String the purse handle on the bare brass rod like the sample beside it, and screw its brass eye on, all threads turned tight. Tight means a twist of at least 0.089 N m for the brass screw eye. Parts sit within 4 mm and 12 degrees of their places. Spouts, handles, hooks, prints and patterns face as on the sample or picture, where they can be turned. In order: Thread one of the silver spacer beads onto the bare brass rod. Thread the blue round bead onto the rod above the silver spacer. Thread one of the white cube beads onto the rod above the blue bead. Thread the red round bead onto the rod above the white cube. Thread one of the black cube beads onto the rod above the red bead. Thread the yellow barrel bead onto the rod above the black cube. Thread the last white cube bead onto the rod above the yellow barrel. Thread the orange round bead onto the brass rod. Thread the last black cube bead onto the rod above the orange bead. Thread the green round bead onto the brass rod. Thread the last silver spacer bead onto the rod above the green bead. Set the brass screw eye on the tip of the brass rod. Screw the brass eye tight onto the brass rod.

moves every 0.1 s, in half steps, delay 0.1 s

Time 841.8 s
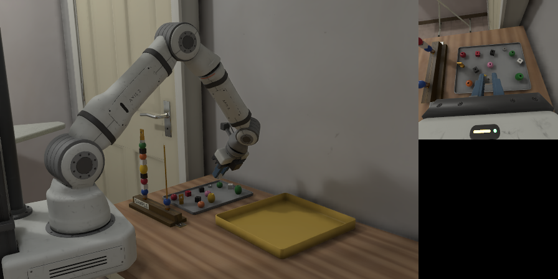C515 R503627632460576552578499562016e477512566

R440426446
R440428446500496500500
R438428445
R438430442
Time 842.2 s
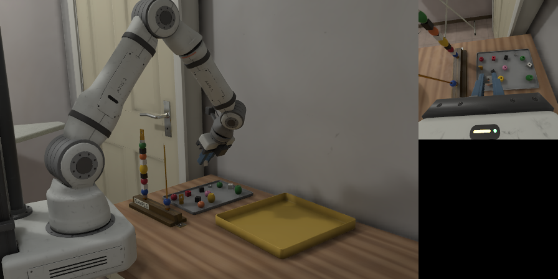C515 R489610620459576551577499563016e461495552

R436432441
R436434441501498503500
R438438442
R440446446499498502500
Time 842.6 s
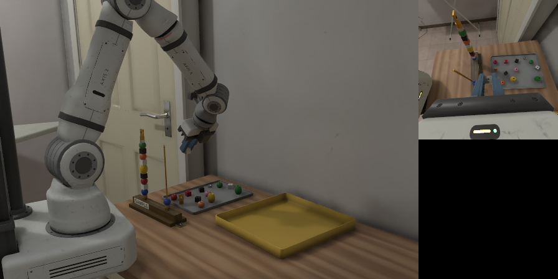C515 R476596608458575551577499564016e444485539

R450460455
R465474470
R484488485
hold
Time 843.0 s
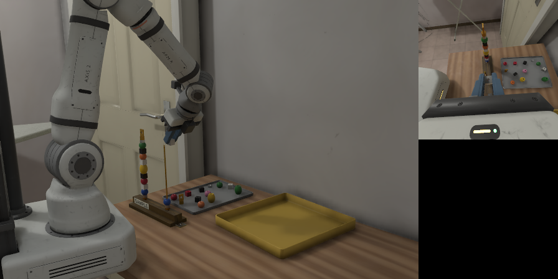C515 R467589600458575550577500564016e435481533

R500500500500498500500
hold
hold
hold
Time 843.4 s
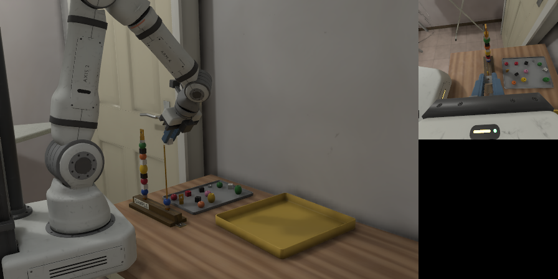C515 R466588599457575550576500565016e434481532

hold
R499500502
R495500504
R491500506
R490500508
R492500509
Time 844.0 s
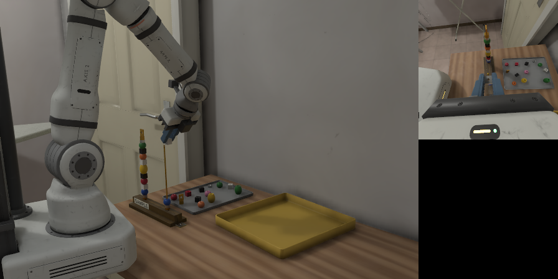C515 R465588600457575550576500565016e434481532

R492502509
R492502509
R492502509
R493500507
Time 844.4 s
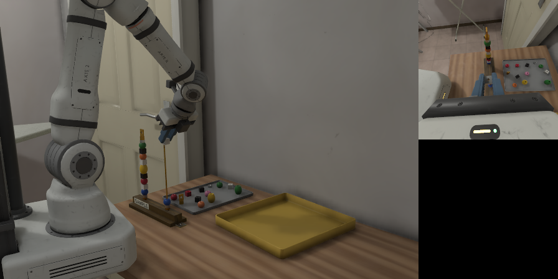C515 R464589602457575550576500565016e434481533

R491502506
R491504506
R494506506
R498508503
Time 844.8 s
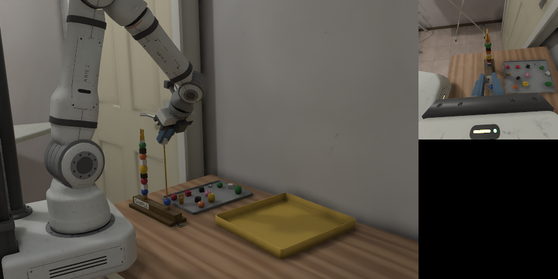C515 R462590604457575550576500565016e434481533

R500510500
R500512500
R500512500
R500510500
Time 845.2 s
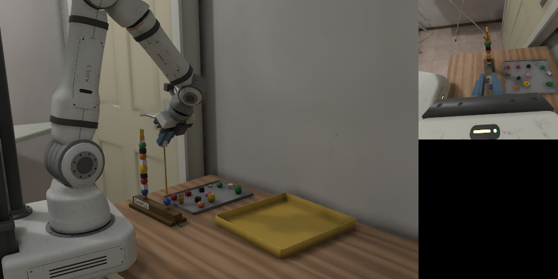C515 R462592604457575550576500565016e435482534

hold
hold
hold
R500514500
R500530500
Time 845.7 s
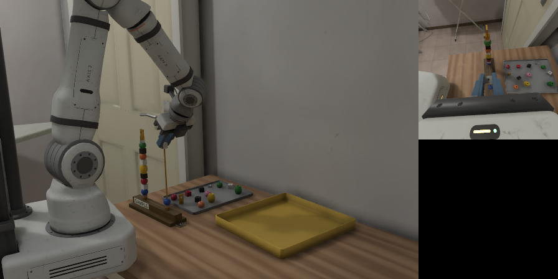C515 R462593604457575550576500565016e436482535

R498558499
R499584502
R501588503
R501588498
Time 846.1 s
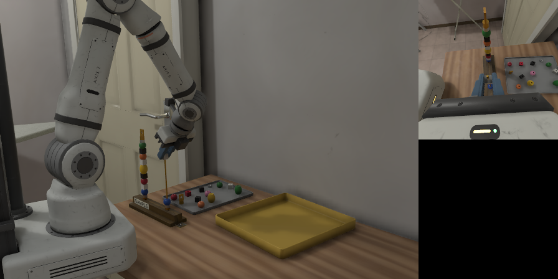C515 R462605604457575550576500565016e442484540

R500592500
R502592501
R500584500
R501572498
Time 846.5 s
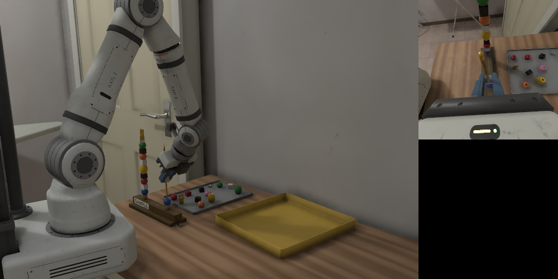C515 R462625604457575550576500565016e460495554

R500552500
R500534500500500500512
R500516500
hold
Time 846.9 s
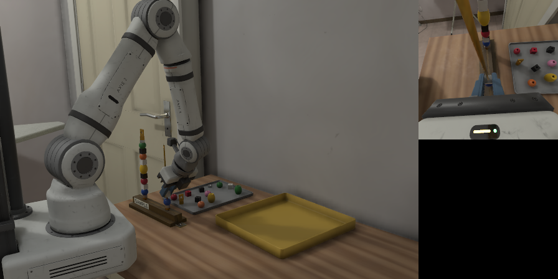C515 R462633604457575550576500565017e466500558

hold
hold
hold
R501500498
R510496485
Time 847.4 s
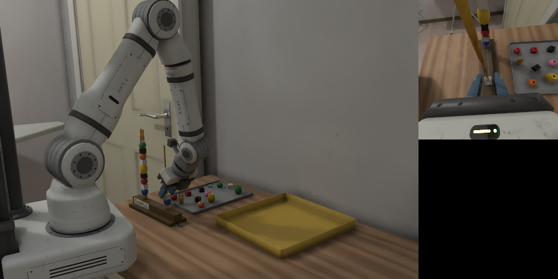C515 R462634604457575550576500565028e466500558

R522492474
R530488465
R534488467500496500500
R530490484500486500500
